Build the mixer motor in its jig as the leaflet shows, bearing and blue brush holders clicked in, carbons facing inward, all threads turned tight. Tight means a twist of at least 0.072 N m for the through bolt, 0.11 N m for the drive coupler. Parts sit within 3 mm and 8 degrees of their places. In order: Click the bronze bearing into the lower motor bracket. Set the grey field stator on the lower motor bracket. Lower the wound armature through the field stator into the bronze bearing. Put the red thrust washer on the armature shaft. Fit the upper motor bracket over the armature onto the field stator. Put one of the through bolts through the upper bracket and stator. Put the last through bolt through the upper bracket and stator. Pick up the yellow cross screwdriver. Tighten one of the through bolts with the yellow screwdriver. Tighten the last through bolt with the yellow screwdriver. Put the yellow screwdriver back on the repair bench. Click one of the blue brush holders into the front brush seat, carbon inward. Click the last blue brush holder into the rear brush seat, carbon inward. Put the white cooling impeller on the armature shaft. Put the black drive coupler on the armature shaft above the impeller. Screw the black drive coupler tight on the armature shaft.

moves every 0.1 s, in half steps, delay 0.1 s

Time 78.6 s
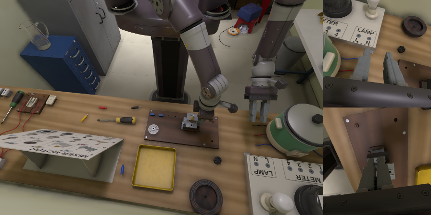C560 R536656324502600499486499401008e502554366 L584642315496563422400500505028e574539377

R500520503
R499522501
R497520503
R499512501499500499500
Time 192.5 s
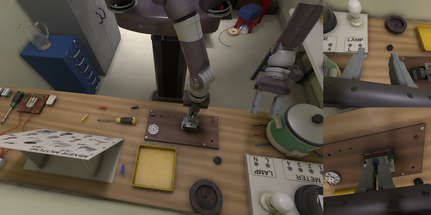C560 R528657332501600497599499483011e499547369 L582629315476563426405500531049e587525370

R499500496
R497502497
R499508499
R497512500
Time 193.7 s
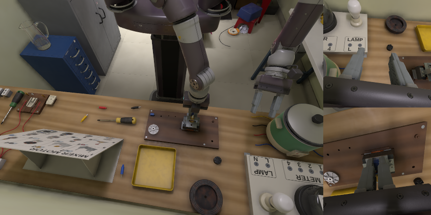C560 R528658332501600497599499483011e499549369 L582629315476563426405500531049e587525369

R499504501
hold
hold
R499500501
R499494501
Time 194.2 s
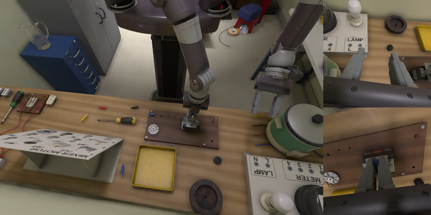C560 R528658332501600497599499483011e499548369 L582629315476563426405500531049e587525369

R500490503
R499484504
R500480506
R498486507
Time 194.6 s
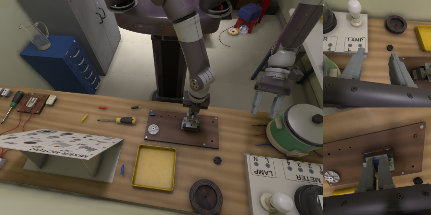C560 R528655332501600497599498483011e499546370 L582629315476563426405500531049e587525370

R499494504
hold
R499498501
hold
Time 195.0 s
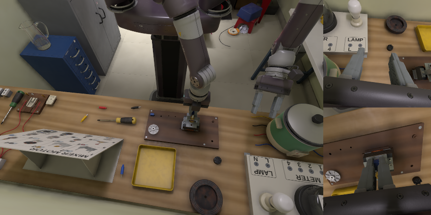C560 R528655332501600497599499483011e499545370 L582629315476563426405500531049e587525370

hold
hold
hold
R497500503
hold
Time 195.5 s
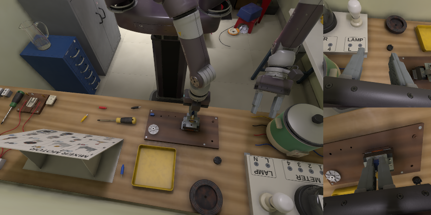C560 R528655332501600497599499483011e499545370 L582629315476563426405500531049e587525370

hold
hold
R497504503496500501500
R499510504490498501500
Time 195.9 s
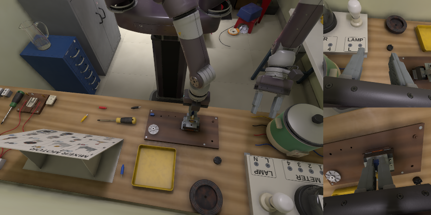C560 R528655332501600497599499483011e499545370 L582629315476563426405500531049e587525370

R500510503
R499506501
R497502497
R496500496
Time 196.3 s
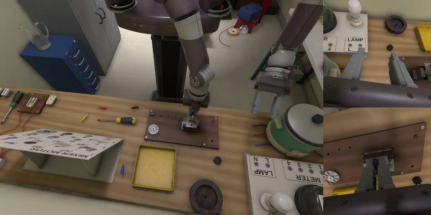C560 R528657332500600493599499484011e500546371 L582629315476563426405500531049e587525370

R497502497
R499502499
R497506500
R499512501
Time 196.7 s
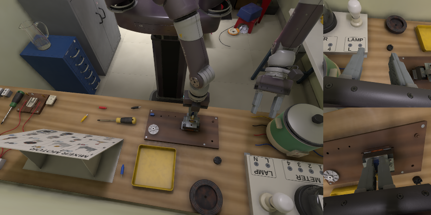C560 R528657332500600493599499484011e499547370 L582629315476563426405500531049e587525369

R499514501
R499520501
R500524503
R499526504
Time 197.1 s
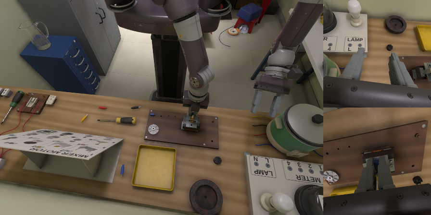C560 R528658332500600492599499484011e500548370 L582629316476563426405500531049e587525369

R499522504
R500516503
R499510501
R499506501
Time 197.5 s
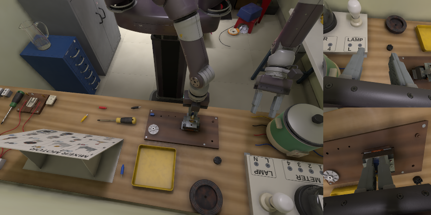C560 R528658332500600493599499484011e500548370 L582629315476563426405500531049e587525369

R499504501
hold
hold
R500500503
R500494503
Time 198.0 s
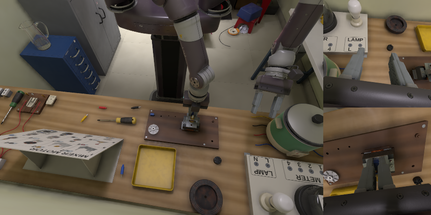C560 R528658332500600493599499484011e500547370 L582629315476563426405500531049e587525369

R499490504
R499484504
R500480506
R498486507
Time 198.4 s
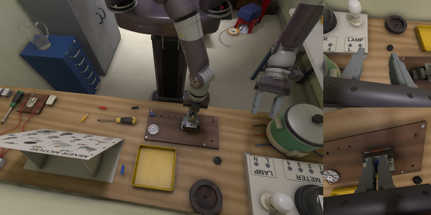C560 R528656332501600493599498484011e499545371 L582629315476563426405500531049e587525370

hold
hold
hold
R497498503
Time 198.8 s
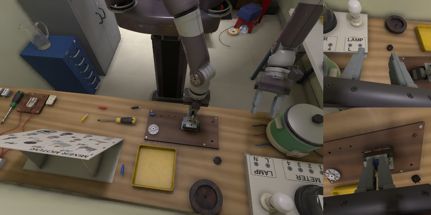C560 R528655332500600493599499484011e499545371 L582629315476563426405500531049e587525369

hold
R499504504
R499510504
R497510503497498500500
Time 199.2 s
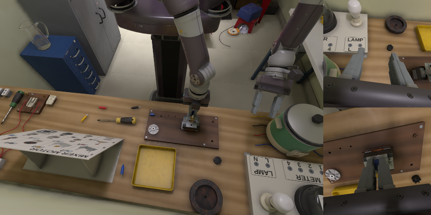C560 R528656333500600493599499484011e500545371 L582629315476563426405500531049e587525370

R497506500
R499502499500500500500
R499500496
hold
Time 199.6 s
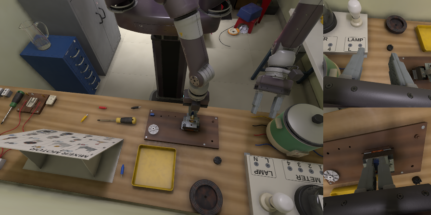C560 R528657332500600493599499485011e500546371 L582629315476563426405500531049e587525370

R497502497
R497506500
R499512501
R499514501
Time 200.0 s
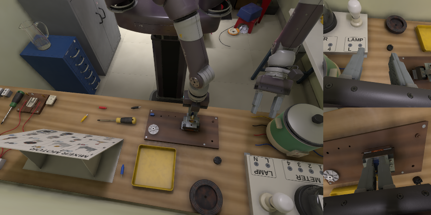C560 R527658332500600493599499485011e500547370 L582629315476563426405500531049e587525369

R500518503
R500522503
R499524504
R499520504
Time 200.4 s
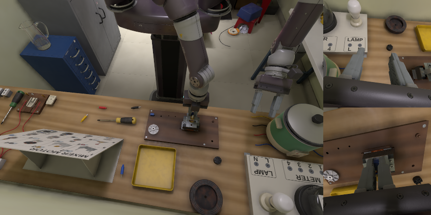C560 R527658332500600492599499485011e500548370 L582629316476563426405500531049e587525369

R499516504
R497510503
R499504501
hold
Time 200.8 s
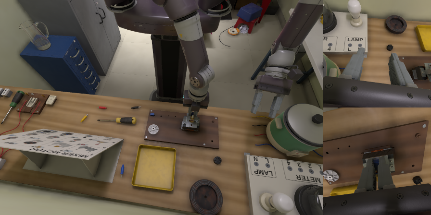C560 R528658332500600492599499485011e500547370 L582629315476563426405500531049e587525369

hold
R499498501
R499494501
R499490504
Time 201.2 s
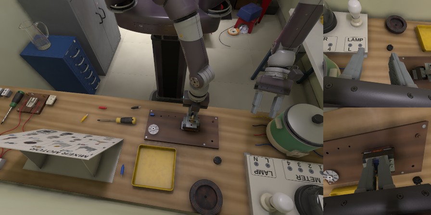C560 R528657332500600493599499485011e500547370 L582629315476563426405500531049e587525369

R499486504
R497486506
R499488504
R500492503
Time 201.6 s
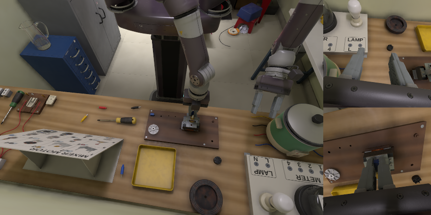C560 R528655332500600493599499485011e499545371 L582629315476563426405500531049e587525370

hold
hold
R497498503
R497498503501500499500
R497504503510500499500
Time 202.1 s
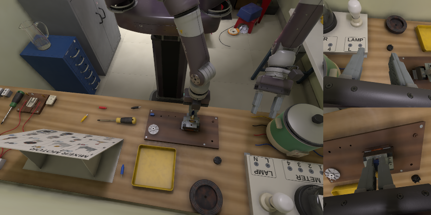C560 R528655332500600493599499485011e499544371 L582629315476563426405500531049e587525370

R499510504517500497500
R500510503513500496500
R499508501504500499500
R499504499
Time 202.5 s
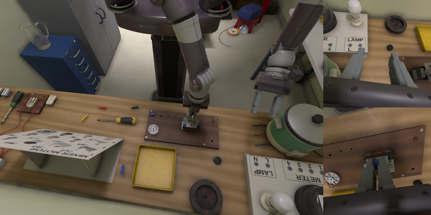C560 R528657332502600502599498485011e498548368 L582629315476563426405500531049e587525370

R497500497
R496500496
hold
R497506497
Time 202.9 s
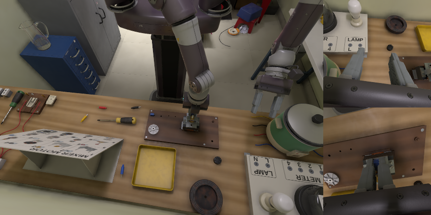C560 R527657332502600502599499485011e498549368 L582629315476563426405500531049e587525370

R499514499
R499518501
R497522503
R499524504
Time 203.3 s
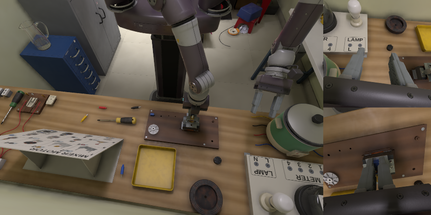C560 R527658332502600501599499485011e498550368 L582629316476563426405500531049e587525369

R499526504
R497522503
R497516503
R497510503
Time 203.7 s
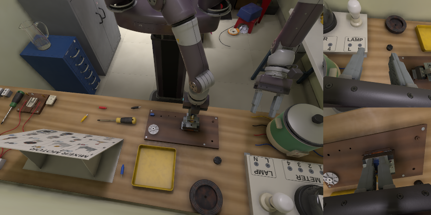C560 R527658332502600501599499485011e498550368 L582629316476563426405500531049e587525369

R497506503
R497504503
hold
hold
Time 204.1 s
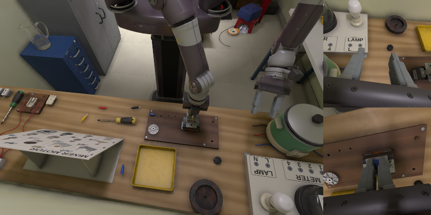C560 R527658332502600502599499485011e498549368 L582629315476563426405500531049e587525369

R499500501
R499496501
R497490503
R499486504
R498482507
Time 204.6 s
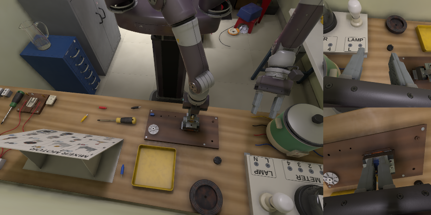C560 R527657332502600502599499485011e498548368 L582629315476563426405500531049e587525370

R500484508
hold
R499498501
hold
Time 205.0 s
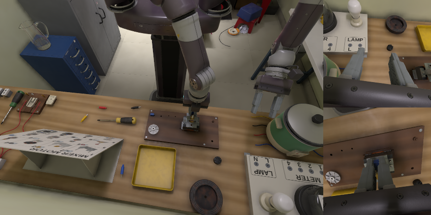C560 R528655332502600502599499485011e498546369 L582629315476563426405500531049e587525370

hold
R497504503500498500500
R496510504497498500500
R497510503
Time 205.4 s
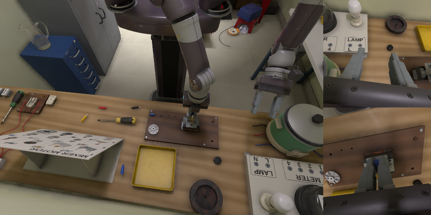C560 R527656332501600502599499486011e498547369 L582629315476563426405500531049e587525370

R499508501
R497504497
R499500493
R497500494
